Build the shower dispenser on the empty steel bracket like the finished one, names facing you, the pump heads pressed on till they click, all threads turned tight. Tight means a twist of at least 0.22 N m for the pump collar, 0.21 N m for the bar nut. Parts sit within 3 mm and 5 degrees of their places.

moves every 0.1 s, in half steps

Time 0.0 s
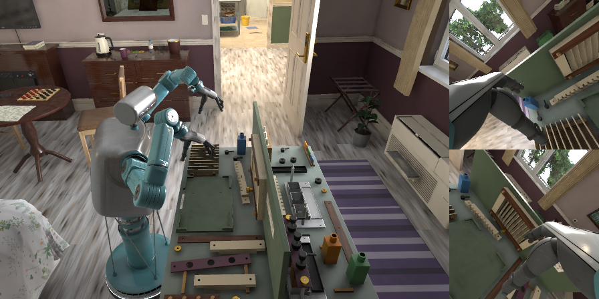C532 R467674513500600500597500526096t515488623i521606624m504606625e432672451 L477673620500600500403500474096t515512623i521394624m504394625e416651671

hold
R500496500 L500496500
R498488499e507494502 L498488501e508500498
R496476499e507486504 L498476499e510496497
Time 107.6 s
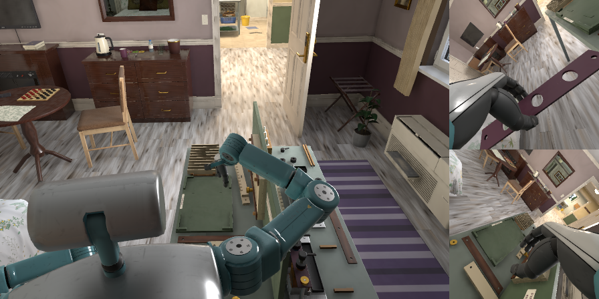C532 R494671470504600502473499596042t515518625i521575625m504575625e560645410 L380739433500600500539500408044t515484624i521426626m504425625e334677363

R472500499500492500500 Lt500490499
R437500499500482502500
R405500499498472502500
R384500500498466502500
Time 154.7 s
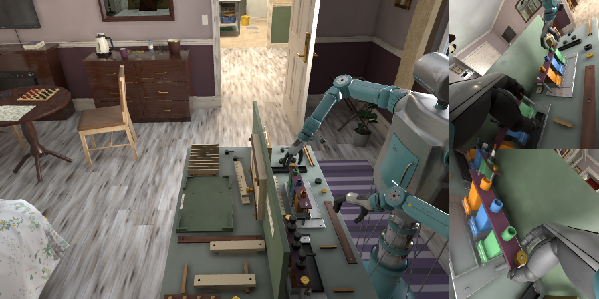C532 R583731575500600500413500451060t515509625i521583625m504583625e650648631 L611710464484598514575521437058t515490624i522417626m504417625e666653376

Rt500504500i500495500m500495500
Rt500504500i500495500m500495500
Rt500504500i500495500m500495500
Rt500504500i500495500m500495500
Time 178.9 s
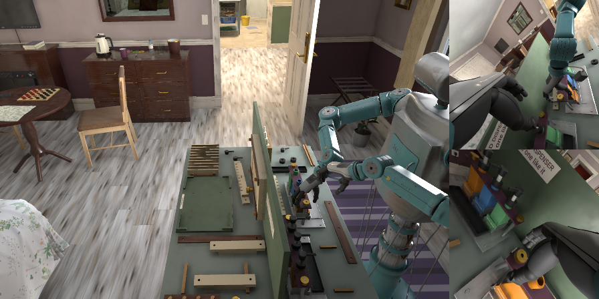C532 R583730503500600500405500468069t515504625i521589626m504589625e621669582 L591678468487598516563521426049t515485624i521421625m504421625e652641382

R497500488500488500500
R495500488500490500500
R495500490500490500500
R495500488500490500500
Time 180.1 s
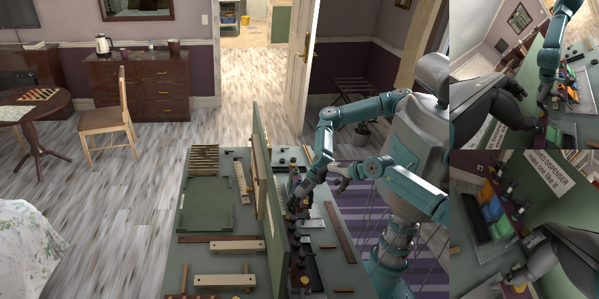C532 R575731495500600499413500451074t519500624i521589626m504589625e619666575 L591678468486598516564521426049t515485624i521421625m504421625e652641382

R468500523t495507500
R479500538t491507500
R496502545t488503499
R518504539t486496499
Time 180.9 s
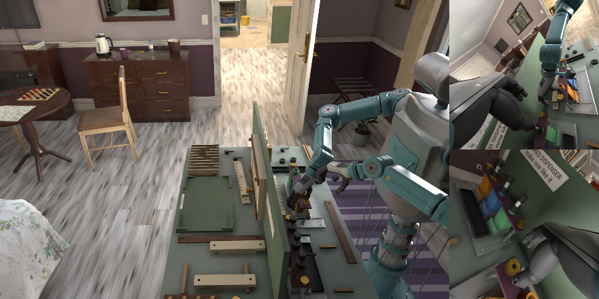C532 R577731501500600500413500451070t505504623i521589626m504589625e620667581 L591678469487598516563521426049t515485624i521421625m504421625e652641382

R499500464t507497501
R481500468t510501501
R466498481t511506501
R458500500t506510501
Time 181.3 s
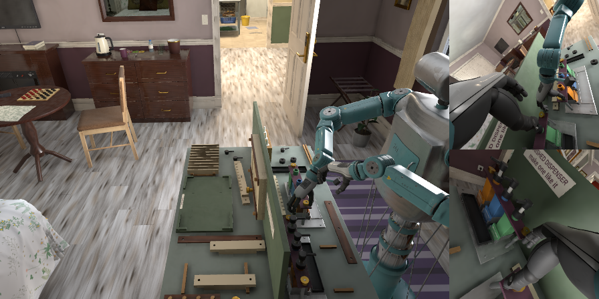C532 R575731495500600499413500450078t518496624i521589626m504589625e619666575 L591678468486598516564521426049t515485624i521421625m504421625e652641382

R466500523t499510501
R481500538t494508501
R500502542t492504500
R519504536t489497500
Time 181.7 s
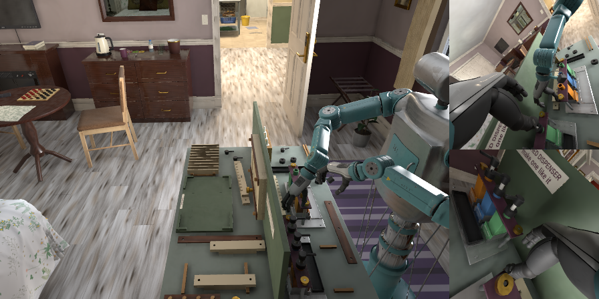C532 R570730499500600499413499451058t523516625i521589626m504589625e619665578 L591679468487598516564521426049t515485624i521421625m504421625e652641382

R534506521t489490499
R540508502t493485500
R536506479t499483499
R521502466t504486500
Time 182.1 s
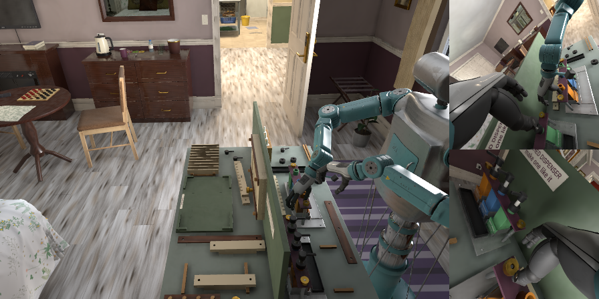C532 R576731502500600500413500451065t506509624i521589626m504589625e620667581 L591678469487598516563521426049t515485624i521421625m504421625e652641382

R500500462t508492500e493496465
R481500468t510498501
R468498483t510504501
R462500502t505508501
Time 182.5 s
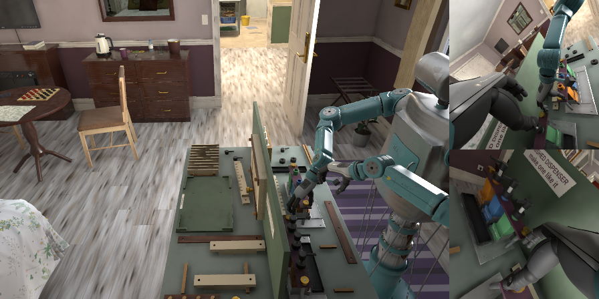C532 R575731495500600500413500450080t519494623i521589626m504589625e619666575 L591678468486598516564521426049t515485624i521421625m504421625e652641382

R468500523t499510501
R479500536t494510500
R496500543t489508500
R510502541t484504500
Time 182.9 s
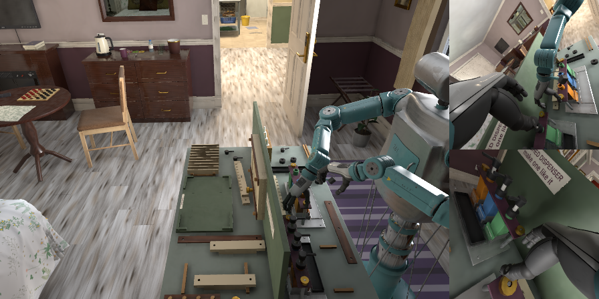C532 R572730497500600498413500451067t532507624i521589626m504589625e619666577 L591678468486598516564521426049t515485624i521421625m504421625e652641382

R523504532t481497501
R532508517t479488501
R530512499t478479500
R521512486t478471500
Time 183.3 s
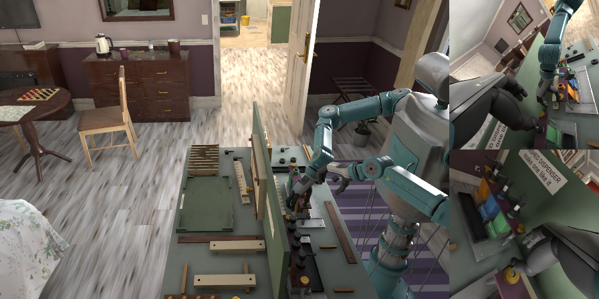C532 R576729498499600498413499452046t521528623i521589626m504589625e620666580 L590679468487598516564521426049t515485624i521421625m504421625e652641382

R505512484t480466498
R489512487t485463497
R476512500t488464495e494494480
R469510517t490468494
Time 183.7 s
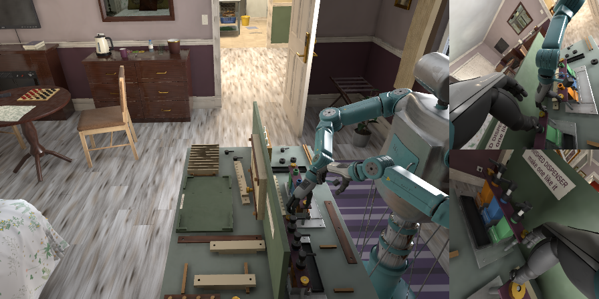C532 R574730493500600499413500451068t513505625i521589626m504589625e619666574 L591679468487598516564521426049t515485624i521421625m504421625e652641382

R473506537t489476493
R480506548t486484493
R488506543t481488494
Rt475492495
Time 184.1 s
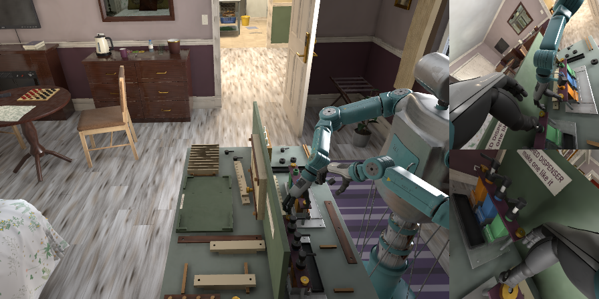C532 R571730495500600498412499452077t527497624i521589626m504589625e619666575 L591679468487598516564521426049t515485624i521421625m504421625e652641382

R493506531t472495495
Rt470497495
R495506531t468495494
R503506538t468493495
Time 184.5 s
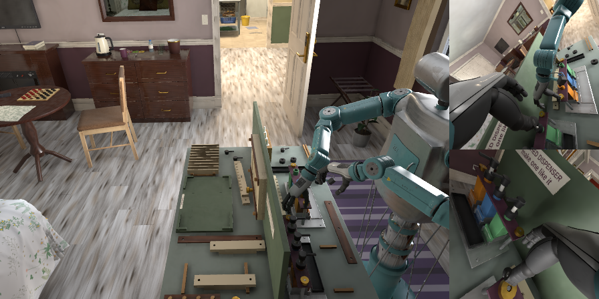C532 R570730497500600498412499453066t520508623i521589626m504589625e619666576 L591679468487598516563521426049t515485624i521421625m504421625e652641382

R520510542t473488494
R534504519t497495500
R534500497t514505505
R526500477t518507506
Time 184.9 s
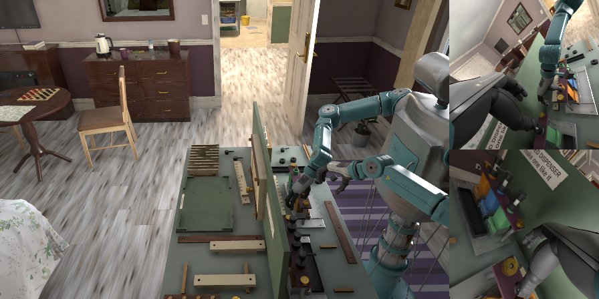C532 R576731502500600499413499451076t500498620i521589626m504589625e620666582 L591678469487598516563521426049t515485624i521421625m504421625e652641382

R513502471t515506504
R497500468
R481498470t508507501
R466498481t506510501
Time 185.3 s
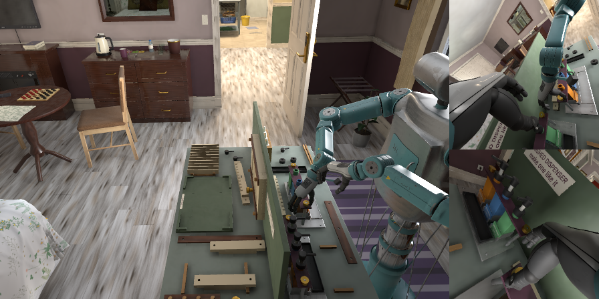C532 R577731496500600500413500451077t516497624i521589626m504589625e620667576 L591678469486598516563521426049t515485624i521421625m504421625e652641382

R460500500t502511501
R466500521t498510501
R479500536t494506500e498488522
R500500540t492501500
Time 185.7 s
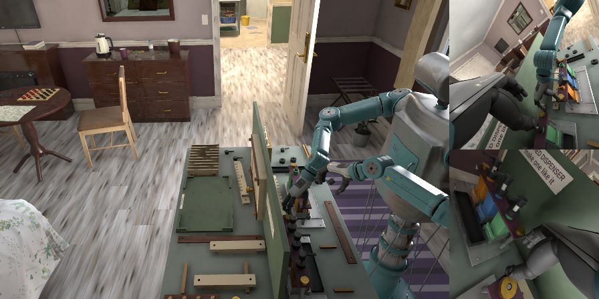C532 R571731496500600499413500451063t523511625i521589626m504589625e619666576 L591678468487598516564521426049t515485624i521421625m504421625e652641382

R517504535t491495500
R532504519t493490500
R538504500t497487500
R532502479t501487499
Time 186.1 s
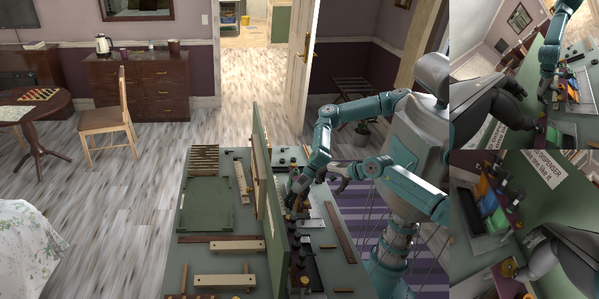C532 R575731502500600500413500451064t508510624i521589626m504589625e620666582 L591678469487598516563521426049t515485624i521421625m504421625e652641382

R521502464t505490499
R516500458t509494500
R515498464t510500501
R511498509t508502501
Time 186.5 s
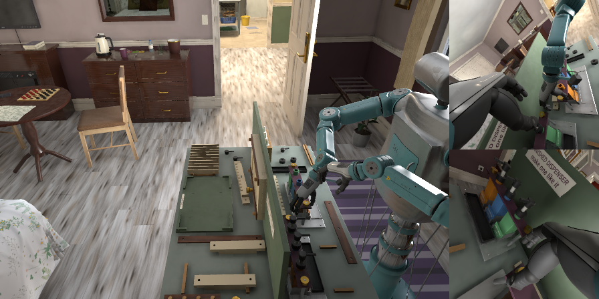C532 R579731495500600499413500451075t514499624i521589626m504589625e620668577 L591678468487598516564521426049t515485624i521421625m504421625e652641382

R506500560t502504501e507492554
R475500561t499505500
R446500527t498504500
R463500495
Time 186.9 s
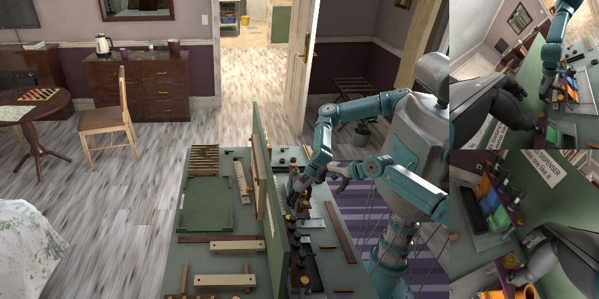C532 R575731505500600499413500451070t516504624i521589626m504589625e621666584 L591678469486598516563521426049t515485624i521421625m504421625e652641382

R502500482
R524500480
R526500478
R519500470t505501501
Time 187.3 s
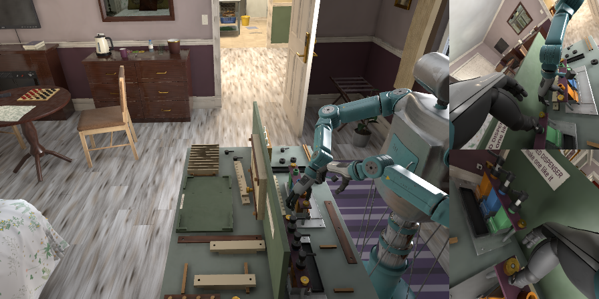C532 R576731501500600500413500451072t511502624i521589626m504589625e620667581 L591678469487598516563521426049t515485624i521421625m504421625e652641382

R513500465t506502501
R511498465t507505501
R510498475t506507501
R510500517t501504500e499492516
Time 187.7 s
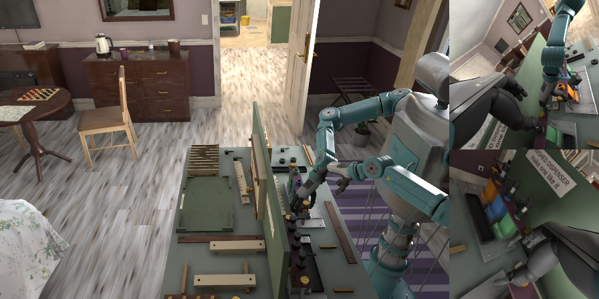C532 R579731495500600500413500451070t517504625i521589626m504589625e620668577 L591678468487598516564521426049t515485624i521421625m504421625e652641382

R506500560t499501500
R477500558t497499500
R448502527
R464500497
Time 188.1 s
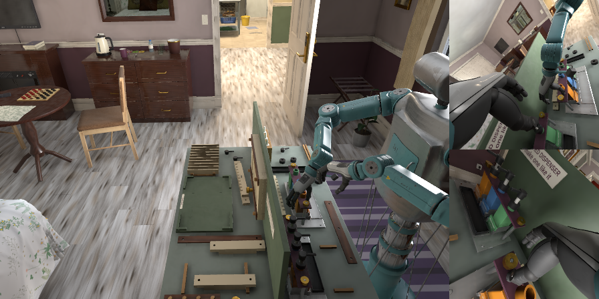C532 R574731504500600499413500451069t515504625i521589626m504589625e621666583 L591678469486598516563521426049t515485624i521421625m504421625e652641382

R503498484
R524500480
R526500478t503500500
R519500470
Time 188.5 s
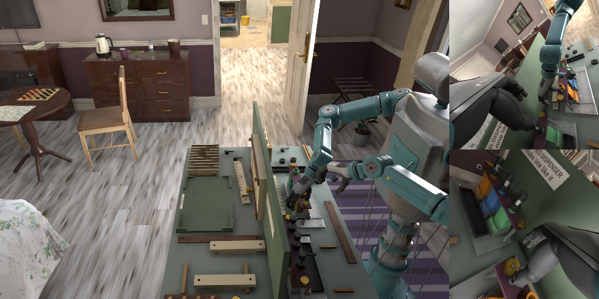C532 R576731501500600500413500451071t510503624i521589626m504589625e620667581 L591678469487598516563521426049t515485624i521421625m504421625e652641382

R513500465t507502500
R511498465t508505501
R510498475t506507501
R512500517t501503500e499494516
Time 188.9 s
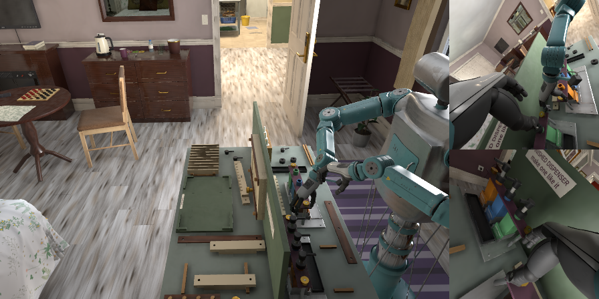C532 R579731495500600499413500451070t517504624i521589626m504589625e620668577 L591678468487598516564521426049t515485624i521421625m504421625e652641382

R506500560t498500500
R475500559
R448500527
R464500497
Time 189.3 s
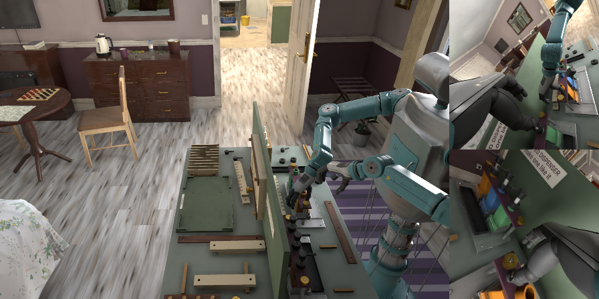C532 R576731504500600499413499451069t516504624i521589626m504589625e621666584 L591678469486598516563521426049t515485624i521421625m504421625e652641382

R502500482
R524500480
R526500478
R521500470t506499500
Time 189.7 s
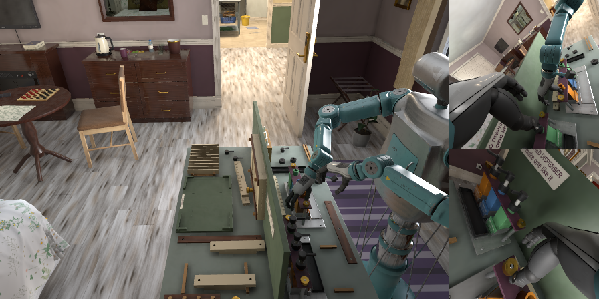C532 R576731502500600500413500451069t508505624i521589626m504589625e620667581 L591678469487598516563521426049t515485624i521421625m504421625e652641382

R517500464t509499501
R523498466t513501501
R532498475t518504502e499500488
R525498514t511506501
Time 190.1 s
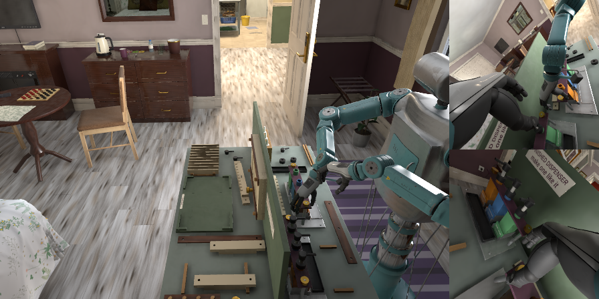C532 R579731497500600499413500450072t515501624i521589626m504589625e620667578 L591678469487598516563521426049t515485624i521421625m504421625e652641382

R522498546t500502500
R514500543t496500500
R506500518t495500500
hold
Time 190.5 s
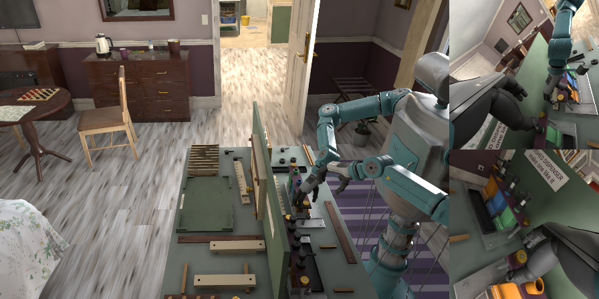C532 R583731503500600499413499451069t517504625i521589626m504589625e622667586 L591678469487598516564521426049t515485624i521421625m504421625e652641382

Rt498500500
Rt499502500i500499500m500498500
Rt499504500i500496500m500495500
Rt500504500
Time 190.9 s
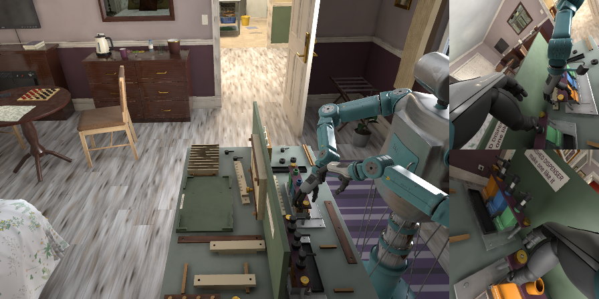C532 R583731503500600499413500451067t515506625i521588626m504587625e622667585 L591678469487598516563521426049t515485624i521421625m504421625e652641382

Rt500504500i500496500m500495500
Rt500504500i500496500m500495500
Rt500504500i500496500m500495500
Rt500504500i500496500m500495500
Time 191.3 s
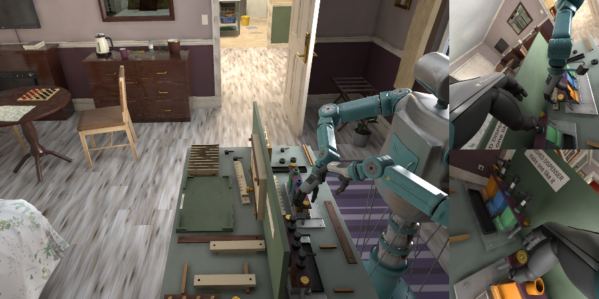C532 R583731503500600499413500451056t515510625i521583626m504581625e621667585 L591678468487598516563521426049t515485624i521421625m504421625e652641382

Rt500504500i500495500m500495500
Rt500504500i500495500m500495500
Rt500504500i501495500m500495500
Rt500504500i501494500m500495500
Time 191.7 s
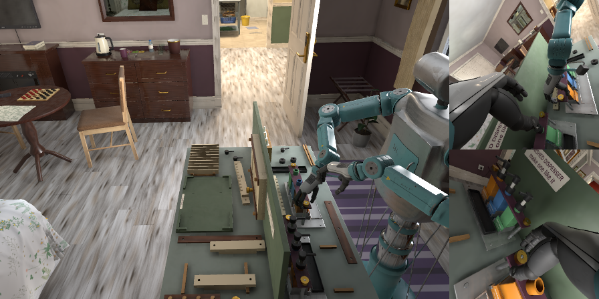C532 R583731503500600499413500451046t515515625i521577626m504575625e621667585 L591678468487598516563521426049t515485624i521421625m504421625e652641382

Rt500504500i500494500m500495500
Rt500505500i500494500m500495500
Rt500505500i500494500m500495500
Rt500505500i500494500m500495500
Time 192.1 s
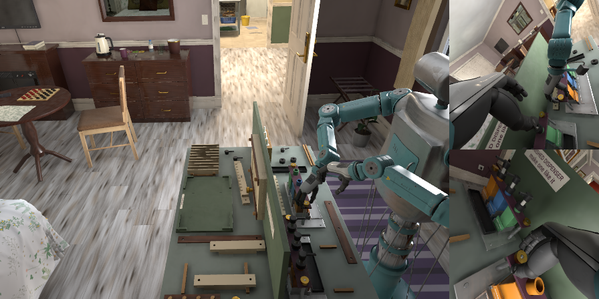C532 R583731503500600499413500451034t515520625i521570626m504569625e621667585 L591678468487598516563521426049t515485624i521421625m504421625e652641382

Rt500505500i500494500m500495500
Rt500505500i500494500m500495500
Rt500505500i500494500m500495500
Rt500505500i500494500m500495500
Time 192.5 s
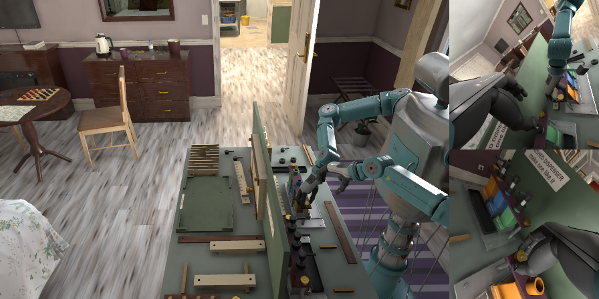C532 R583731503500600499413500451023t515525625i521563626m504563625e621667585 L591678468487598516564521426049t515485624i521421625m504421625e652641382

Rt500501500i500498500m500499500
Rt500511497i499492497m501497498
Rt502523493i499485494m501494497
Rt503531488i499480491m501490495
hold
Rt503530489i498479492m500489496
hold
Rt504530489
hold
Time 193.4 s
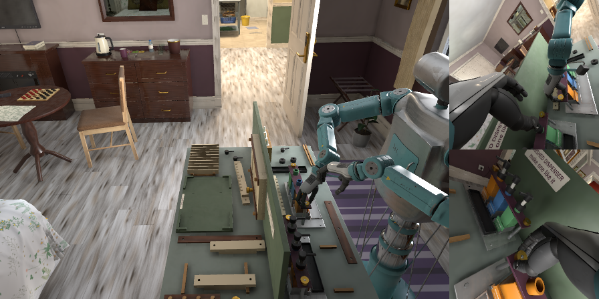C532 R583731503500600499413500451019t514527624i520561626m504561625e622667585 L591678468487598516564521426049t515485624i521421625m504421625e652641382

hold
R498500502500512500500
R498500502500522500500
R498500502502526500500
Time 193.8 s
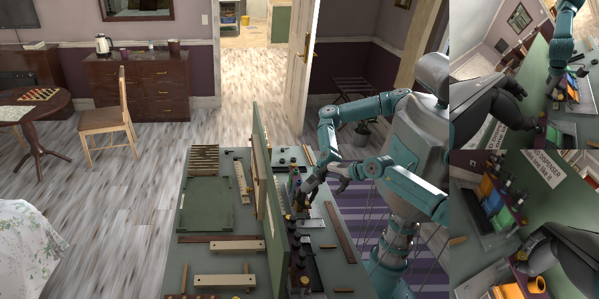C532 R583731503500600499409500459019t513527624i520561626m504561625e622668584 L591678468487598516564521426049t515485624i521421625m504421625e652641382

R498500502502528500500
R498500502500528500500
R498500502500528500500e496504482
R498500504500528500500t508531489
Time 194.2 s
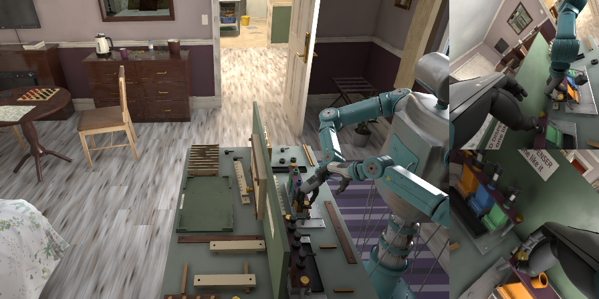C532 R583731502500600499402500478017t515529624i520559625m504562626e621670580 L591679468487598516564521426049t515485624i521421625m504421625e652641382

R496500504502528500500
R499500508502528500500
R499500508502526500500t503528489i500483493m501488495
R499500508502516500500
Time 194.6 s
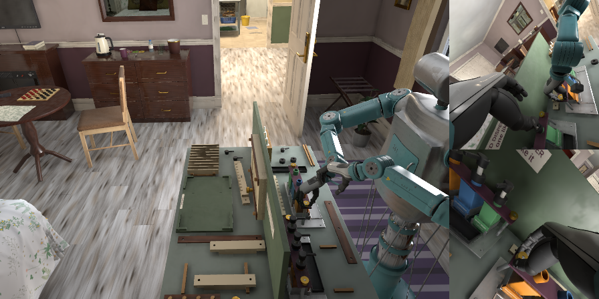C532 R583731502500600499400500494016t516529624i520558625m504562626e621672576 L591678468487598516564521426049t515485624i521421625m504421625e652641382

hold
hold
R499500508500512500500
R499500508500520500500
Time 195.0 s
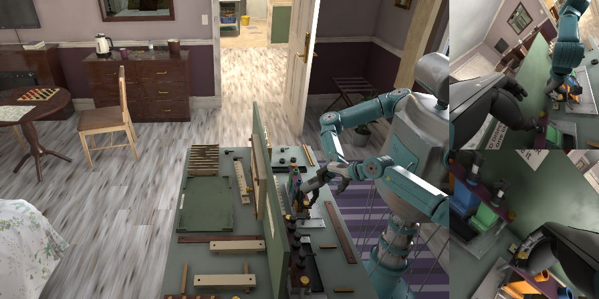C532 R583731502500600499400500501016t516529624i521558625m504563626e621672575 L591679468487598516564521426049t515485624i521421625m504421625e652641382

R499500508500524500500
R499500508502524500500t503528489m500486494
R499500508502524500500
R499500510502522500500
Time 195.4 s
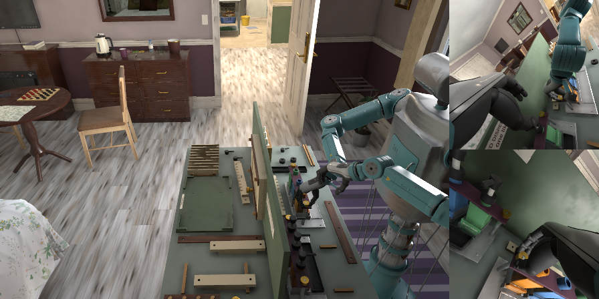C532 R583731502500600499401500517016t514529624i521558625m503563626e622674571 L591679468487598516564521426049t515485624i521421625m504421625e652641382

R499500510502516500500
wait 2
Rt504522493i499488495m501489495
Rt501507498i500496498m500496498
Rt500499500i500501500m500501500
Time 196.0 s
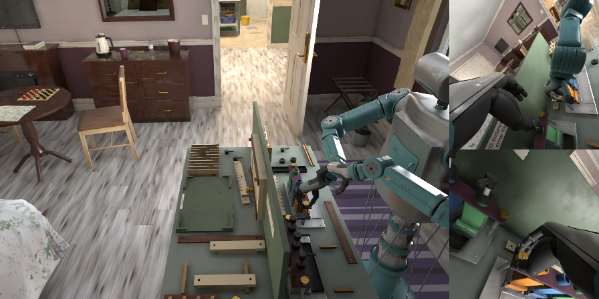C532 R583731502499600500402500521018t514528624i522558625m503563626e622675569 L591679468487598516563521426049t515485624i521421625m504421625e652641382

Rt500499500i500501500m500501500
Rt500499500i499502500m500502500
R500500504t499499500i499502500m500503500
Rt499496500i499506500m500505500
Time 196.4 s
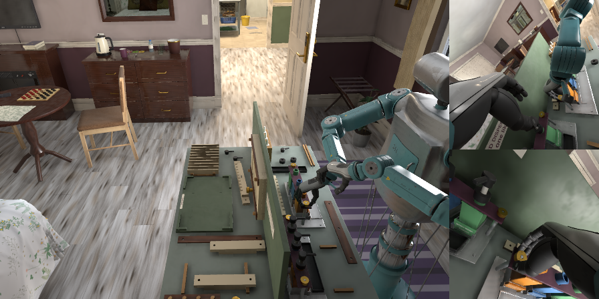C532 R583731503500600500402500522024t514525625i521562626m503566626e622675569 L591678468487598516563521426049t515485624i521421625m504421625e652641382

Rt500491499i499514499m500509499
Rt500489499i499517499m500509499
Rt501495500i500510500
Rt501499500i500503500m501503500
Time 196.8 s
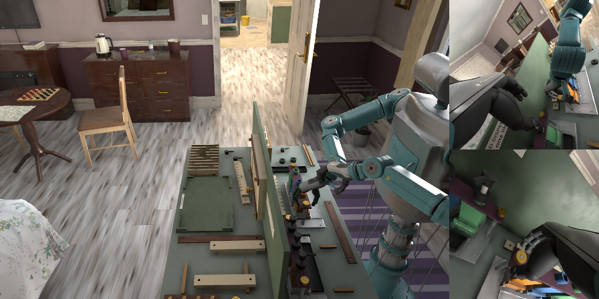C532 R583731503500600500402500522045t515516624i521577625m504575625e622675570 L591678468487598516563521426049t515485624i521421625m504421625e652641382

Rt501502500
Ri500498500
hold
R500496500e496490502
R499476508
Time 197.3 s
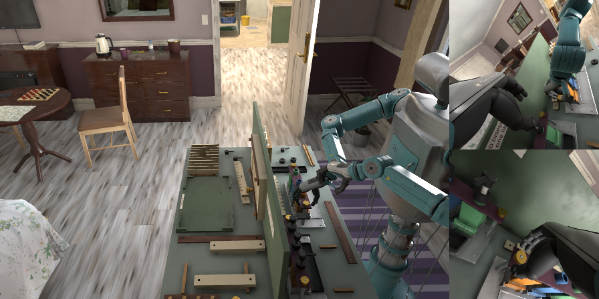C532 R583730503500600500402499522042t515518624i521575625m504576625e622674570 L591678468487598516563521426049t515485624i521421625m504421625e652641382

R494456523500504500500
R488460563500512498500
R479472600500520498500
R475478621500522500500e510482591
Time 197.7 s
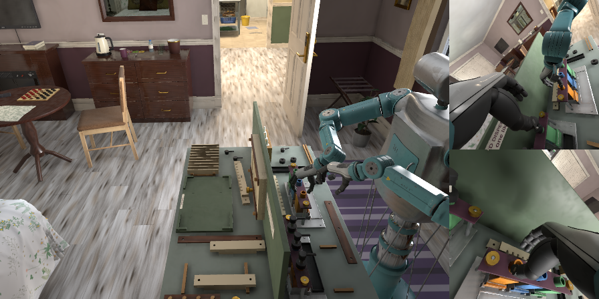C532 R580723516500600500404500530042t515518624i521575625m504576625e621670580 L591679468487598516563521426049t515485624i521421625m504421625e652641382

R475480625500522500500e516478591
R475480625500524500500e522478588
R475480623500524500500e528480582
R475480623500524500500e529478576
